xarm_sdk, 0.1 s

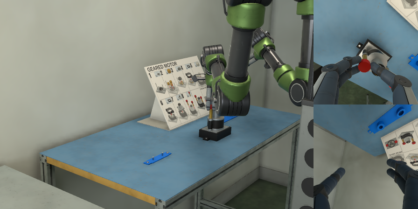R 410 -499 262, 56 -47 -68, 60 80 -7, 89, tips 0 -54 145, 12 53 147, -12 53 147. L 425 -161 141, 0 0 -100, 52 -86 0, 18, tips 0 17 144, 12 -18 146, -12 -18 146. Base. Camera -541 1368 646, 61 -74 -27, -77 -64 1
right.set_servo_cartesian([410.2, -499.5, 262.4, -174.3, 46.9, 147.5])
right.set_gripper_position(603)
right.move_thumb(0.0, -53.7, 145.5)
right.move_index(11.5, 52.6, 146.7)
right.move_middle(-11.5, 53.2, 146.9)
left.set_servo_cartesian([424.9, -161.0, 141.2, 180.0, 0.2, 31.0])
left.set_gripper_position(119)
left.move_thumb(0.0, 17.0, 144.1)
left.move_index(11.5, -17.6, 146.3)
left.move_middle(-11.5, -17.8, 145.9)
base.move(0.0, 0.0, 0.0)

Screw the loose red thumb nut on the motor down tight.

right.set_servo_cartesian([410.5, -499.4, 262.4, -174.3, 46.9, 147.5])
right.set_gripper_position(606)
right.move_thumb(0.0, -53.8, 145.3)
right.move_index(11.5, 52.6, 146.6)
right.move_middle(-11.5, 53.5, 146.8)
left.set_servo_cartesian([424.1, -161.3, 140.5, 180.0, 0.3, 9.5])
left.set_gripper_position(7)
left.move_thumb(0.0, 9.0, 141.1)
left.move_index(11.5, -10.6, 143.3)
left.move_middle(-11.5, -10.8, 143.9)
base.move(0.0, 0.1, 0.0)
